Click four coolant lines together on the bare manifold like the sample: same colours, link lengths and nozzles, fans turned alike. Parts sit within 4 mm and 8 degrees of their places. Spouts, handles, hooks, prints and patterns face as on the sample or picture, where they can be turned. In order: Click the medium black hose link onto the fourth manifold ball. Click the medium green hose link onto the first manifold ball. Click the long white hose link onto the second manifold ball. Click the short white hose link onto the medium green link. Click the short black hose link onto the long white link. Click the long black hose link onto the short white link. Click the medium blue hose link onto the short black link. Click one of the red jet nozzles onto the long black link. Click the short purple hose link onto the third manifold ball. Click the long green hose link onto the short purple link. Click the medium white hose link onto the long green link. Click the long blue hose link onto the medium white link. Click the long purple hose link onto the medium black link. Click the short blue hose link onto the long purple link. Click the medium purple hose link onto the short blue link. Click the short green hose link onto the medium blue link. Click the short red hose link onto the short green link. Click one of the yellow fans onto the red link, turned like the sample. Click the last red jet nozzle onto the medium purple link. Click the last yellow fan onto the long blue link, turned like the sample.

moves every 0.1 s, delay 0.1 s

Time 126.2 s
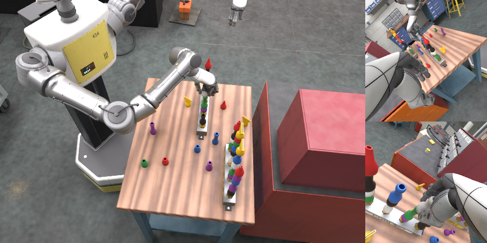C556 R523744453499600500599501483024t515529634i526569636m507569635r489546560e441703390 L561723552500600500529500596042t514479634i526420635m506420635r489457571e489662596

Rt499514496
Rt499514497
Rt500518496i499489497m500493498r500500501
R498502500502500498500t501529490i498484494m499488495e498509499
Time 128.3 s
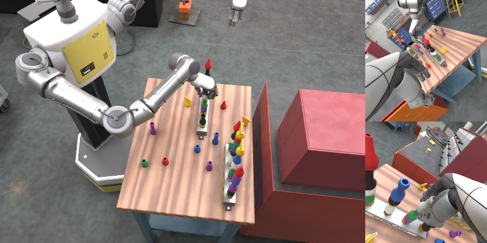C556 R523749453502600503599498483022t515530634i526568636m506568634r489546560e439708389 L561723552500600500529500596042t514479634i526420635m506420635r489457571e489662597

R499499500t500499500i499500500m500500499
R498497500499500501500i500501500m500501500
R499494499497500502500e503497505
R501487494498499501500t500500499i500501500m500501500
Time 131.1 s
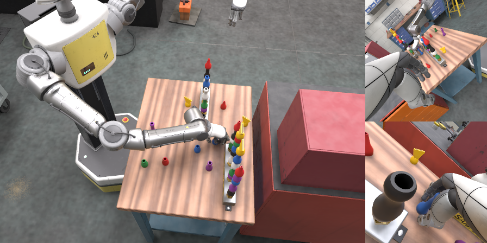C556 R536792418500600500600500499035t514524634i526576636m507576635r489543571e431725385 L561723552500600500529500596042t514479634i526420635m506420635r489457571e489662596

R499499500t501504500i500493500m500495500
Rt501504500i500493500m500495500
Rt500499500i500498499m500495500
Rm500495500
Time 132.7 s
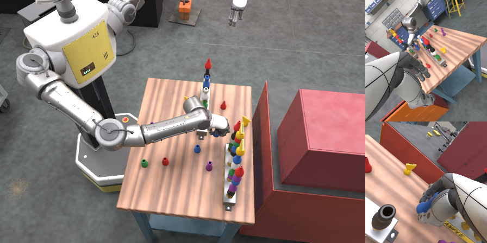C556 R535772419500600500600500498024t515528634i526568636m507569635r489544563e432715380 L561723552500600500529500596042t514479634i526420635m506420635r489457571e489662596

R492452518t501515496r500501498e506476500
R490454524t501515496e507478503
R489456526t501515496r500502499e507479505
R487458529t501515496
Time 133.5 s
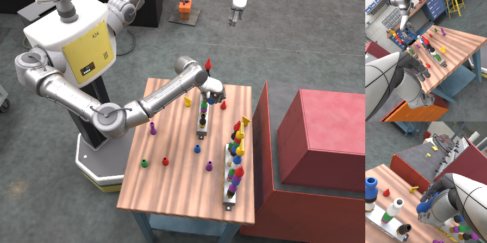C556 R527737440501600500600499498024t515528634i526568636m506568635r489547560e436694381 L561723552500600500529500596042t514479634i526420635m506420635r489457571e489662597

R486479532t501515496
R489492523t501515496
R493501515t500515496
R496504507t500515496
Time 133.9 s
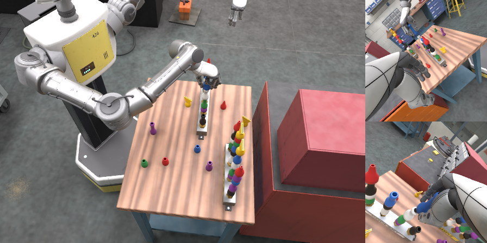C556 R523730452501600500600499497024t515528634i526568636m506568635r489547560e439688386 L561723552500600500529500596042t514479634i526420635m506420635r489457571e489662597

Rt500515496m500495498
Rt500515496
Rt500515496
R498500500t501519495i498488496m500493497
R499503499503500500500t502529490i497483494m500488495
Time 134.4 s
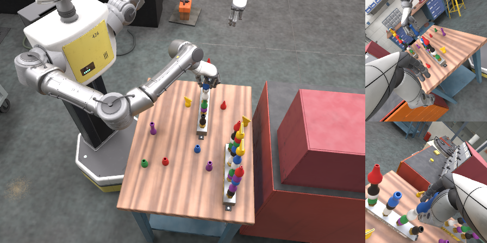C556 R523731453500600500600500497024t515528634i526568636m507568635r489547560e440688387 L561723552500600500529500596042t514479634i526420635m506420635r489457571e489662596

R499507499505500499500t503535487i497480493m499485494
R499509499t503536486i497479492m499485493e499517499
R498511500t503536486e500515501
R498515500t503536486e500511501
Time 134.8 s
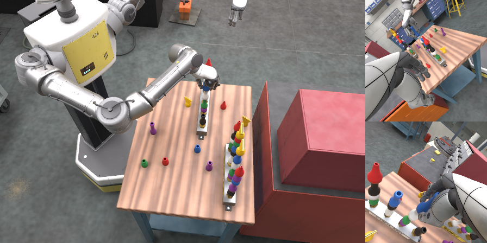C556 R523735453501600505600499497022t515529634i527566636m506568635r489547560e439692385 L561723551500600500529500596042t514479634i526420635m506420635r489457571e489662597

R499517500500500500500t503535486i495480492e500509501
R498516500t503535486e501511503
R499517499t504536486i495482493m499484493e501512503
R499510499t504535486i496481493e501505502
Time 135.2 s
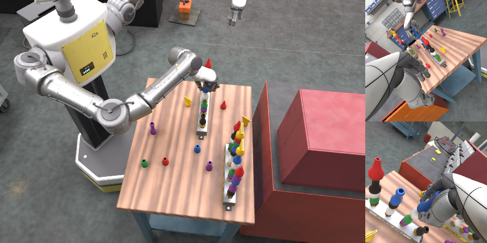C556 R523738453502600505600498497021t515530634i527567635m506568634r489547560e439695386 L561722552500600500529500596042t514479634i526420635m506420635r489457571e489662597

R499502499t504535487m500484494
R499500499t504535487
Rt504535487
Rt504535486
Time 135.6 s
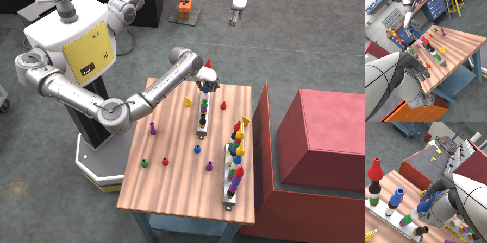C556 R523737453501600505600499497022t515530634i527567636m507568635r489547560e439695386 L561723552500600500529500596042t514479634i526420635m506420635r489457571e490663597

Rt504535486
Rt504535487
R499501500t504535487
R499499500t504535487
R499498500t503524493i497487496m499489496
Rt501506499i499497499m500497499
R498499500t500499500i500501500m500500499
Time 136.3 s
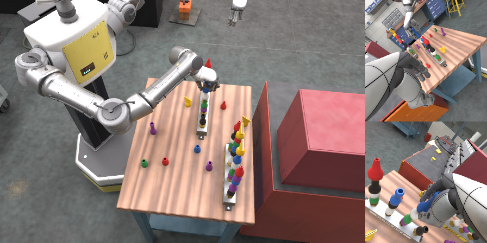C556 R523737453501600505600499497022t515529634i527567636m507568635r489547560e439694386 L561723552500600500529500596042t514479634i526420635m506420635r489457571e489662597

R498497500497500500500m500501500
R499492500495500501500i500501500
R499483501497499501500t500500499m500501500
R498473501499498500500t500497499i500503499m500503499
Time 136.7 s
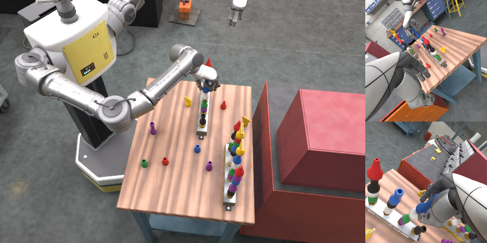C556 R523735453500600500600500497026t515527634i527569636m507570635r489547560e440692387 L561723552500600500529500596042t514479634i526420635m506420635r489457571e489662596

R498462500500496500500t499494500i499509500m500507500r500498504
R495455498500495500500t499493500i499511499m500509500r500499506
R486456495500495500500t499496501i499508500r500499506e496481495
R475465493500495500500r500499506e491488487
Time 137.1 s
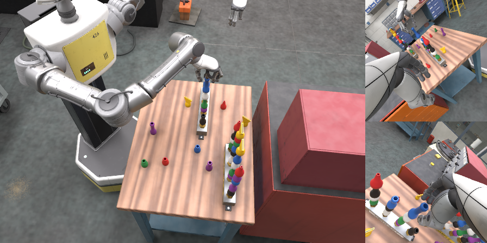C556 R522720453500600500600500503040t514522634i526578635m507577635r489545565e440684387 L561723552500600500529500596042t514479634i526420635m506420635r489457571e489662596

R462485488500495500500r500498505e485499477
R454504485500495500500t500501500
R451518483500495500500
R452524484500495501500r500500501
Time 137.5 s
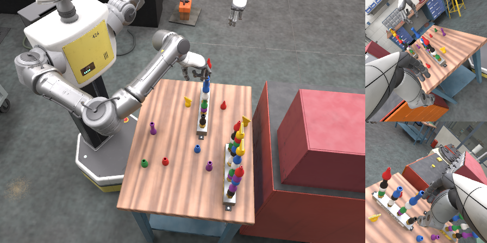C556 R507715448501600500599499510042t514521634i526580635m507579635r489543571e433682377 L561723552500600500529500596042t514479634i526420635m506420635r489457571e489662596

R454528486500495501500i500499500
R456530487500495501500
R458532487500495501500
R459534487500495502500e472528477
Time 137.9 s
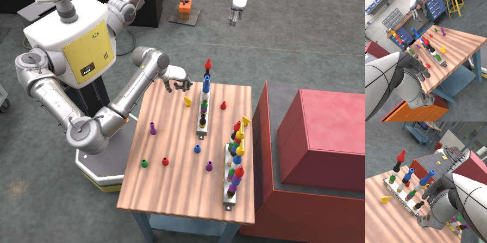C556 R489727442501600500599499517042t514522634i526579635m507579635r489543571e421689364 L561723552500600500529500596042t514479634i526420635m506420635r489457571e489662597

R460536487501495502500
R462538488500495501500
R464539489500494500500
R466541490500494501500
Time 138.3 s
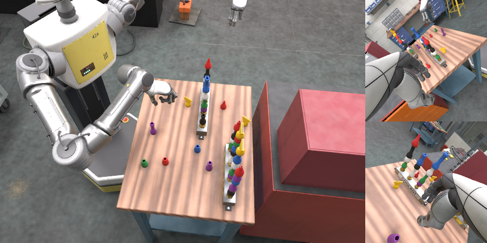C556 R473742437500600500597500524042t514522634i526579635m507579635r489543571e409700355 L561723552500600500529500596042t514479634i526420635m506420635r489457571e489662597

R470543490500495501500
R475544492500495501500
R482542495500496500500
R490537497500496500500
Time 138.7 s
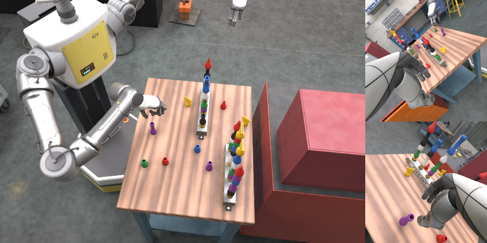C556 R462760433500600500595500532042t514522634i526579635m507579635r489543571e395711350 L561723552500600500529500596042t514479634i526420635m506420635r489457571e489663597

R495529499
R498519500500498500500
R499509500
hold
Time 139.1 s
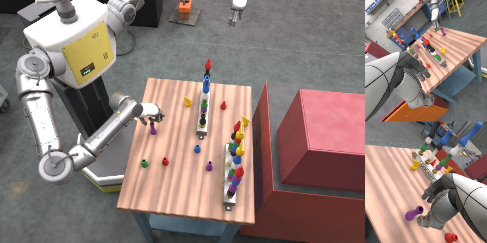C556 R461771433500600500594501535042t514522634i526579635m507579635r489543571e391719350 L561723552500600500529500596042t514479634i526420635m506420635r489457571e489663597

hold
R498511500
R499524500e494519504
R499534500
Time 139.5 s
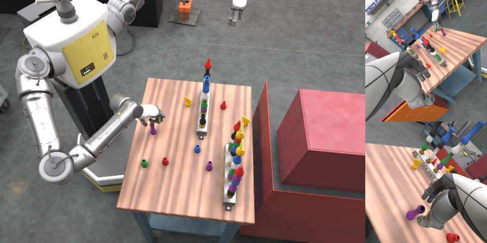C556 R461775433500600500594500535042t514522634i526579635m507580635r489543571e390720350 L561723552500600500529500596042t514479634i526420635m506420635r489457571e489663597

R499537500
R499534500
R498527500t500502500i500498500m500499500
R498516500501500499500t501505500i500495500m500496500
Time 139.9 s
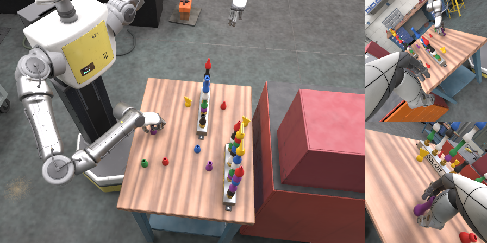C556 R461789433499600500594501535042t514522634i526579635m507580635r489543571e387729353 L561723552500600500529500596042t514479634i526420635m506420635r489457571e489662597

R499507500i500495500
R499502499t501505500i500495500m500496500
Rt501504500i500495500m500496500
Rt501504500i500495500m500496500
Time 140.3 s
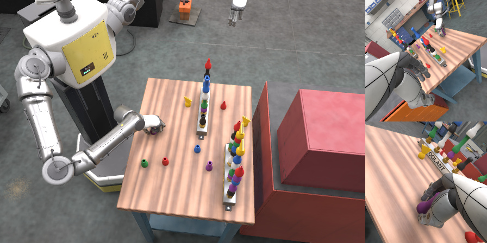C556 R461793433500600501594500535031t515527634i526573635m507575635r489543571e386732353 L561723552500600500529500596042t514479634i526420635m506420635r489457571e489662597

Rt501504500i500495500m500496500
Rt500499500i500499500m500496500
Rm500496501
Rt500502499i499497499m500501500
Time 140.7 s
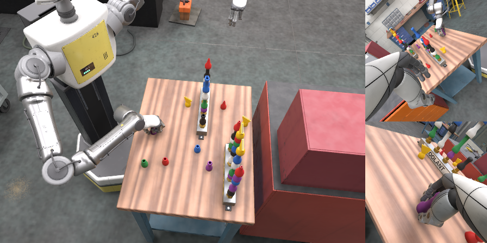C556 R461792433500600501594500535027t515527635i526571636m507571635r489543571e386732353 L561723552500600500529500596042t514479634i526420635m506420635r489457571e489662597

Rt501509498i499495499m500499499r500500499
Rt501514497i499493498m500498498r500500497
R499497500t501512498m500496499
R503489501500501500500t501511498m500496499r500500497
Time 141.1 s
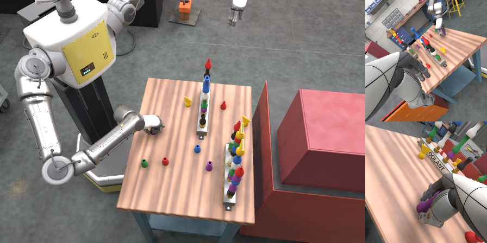C556 R461792433500600501594500535025t515529634i526570636m507571635r489543569e386732353 L561723552500600500529500596042t514479634i526420635m506420635r489457571e489662597

R509479501500503500500t501510498r500500497
R519471501500504500500t501511497r500500497
R529467501500505500500t501511497i499493498r500500497
R537466501500505500500t501512497m500496498r500501497
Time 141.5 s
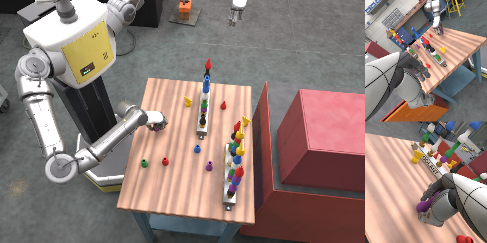C556 R467783433500600501595500531024t515530634i526570635m507570635r489544566e390729353 L561723552500600500529500596042t514479634i526420635m506420635r489457571e489663597

R541466502499505500500t501512497r500501497e535484511
R543467502499505500500t501512497i498492498r500501497
R544469502500506499500t501512497
R545471502500506499500t501513497m500495499r500501498
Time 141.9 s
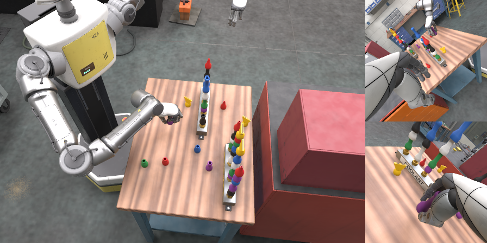C556 R485770434499600500597501524024t515530634i526570636m507570635r489545562e404721358 L561723552500600500529500596042t514479634i526420635m506420635r489457571e489662597

R546472502500506499500t501514497i499491498
R547474502500505499500t501514496m500495498r500502499
R547477502500505499500t501514497
R544482501500505499500t501514496
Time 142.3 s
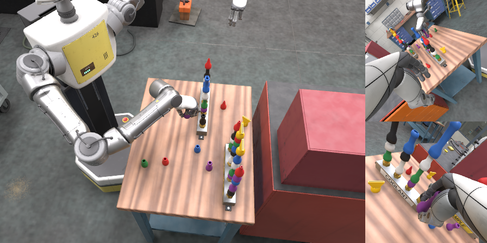C556 R504759435499600501599501516024t515530634i526570636m507570635r489546560e418714365 L561723552500600500529500596042t514479634i526420635m506420635r489457571e489662597

R538487501500505499500t501514496e524494523
R527496501t501514496
R517504500499502498500t501514496
R508505499499502498500t501514496
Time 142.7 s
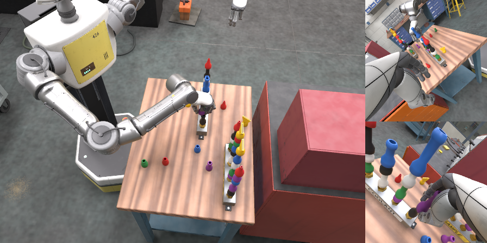C556 R519756435499600501599501511024t515530634i526570636m507570635r489547560e428710374 L562723552500600500529500596042t514479634i526420635m506420635r489457571e489662596

R501501500500501499500t501514496
R498499500t501514496
Rt501514496
R498500499t501517496i498489497m499493498
R498503499503500498500t503528490i497484494m499488495r500499501
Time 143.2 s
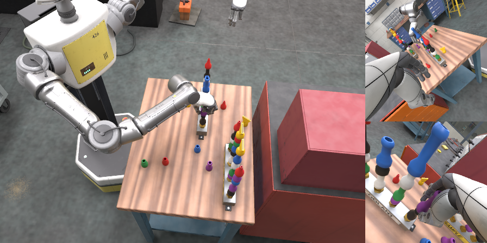C556 R521757435500600500600500510024t515530634i526570636m507570635r489547560e429710375 L561723552500600500529500596042t514479634i526420635m506420635r489457571e489662596

R497507498505500497500t503534487i497481493m499485494
R497510498504500497500t504535487i497480493r499500500
R498511499t503534487
R498515501t503534486r500501499
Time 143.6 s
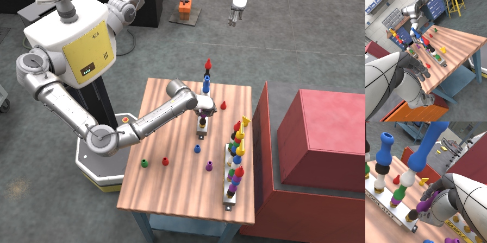C556 R520760435503600505599496510022t515531634i527569636m506569634r489546561e427714373 L561723551500600500529500596042t514479634i526420635m506420635r489457571e489662596

R499518501t503534486
R498517500t503531488i496481493m500488495
R498518500t504534486m500486494
R499510501t504534486
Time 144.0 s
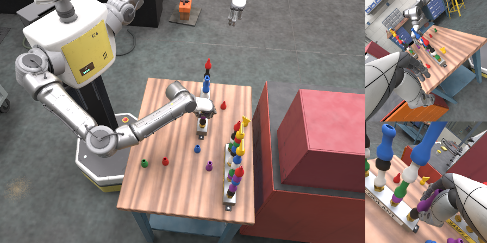C556 R520763435504600505599495510021t515532633i526569635m507569634r489547560e426716374 L561722552500600500529500596042t514479634i526420635m506420635r489457571e489662596

R499502501t504534487
R498501501t504534487
R498501501t504534487
Rt504534487
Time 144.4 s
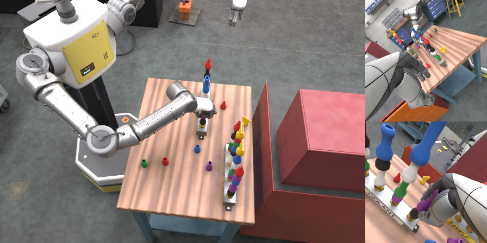C556 R521763435503600505599496510022t515531634i526569635m507568634r489547560e426716374 L561723552500600500529500596042t514479634i526420635m506420635r489457571e490663597

Rt504534486
R498501501t504534486
R498499501t504534486
R498498501t503526491i498485495m499489496
R498499501t501509498i499495499m500496499
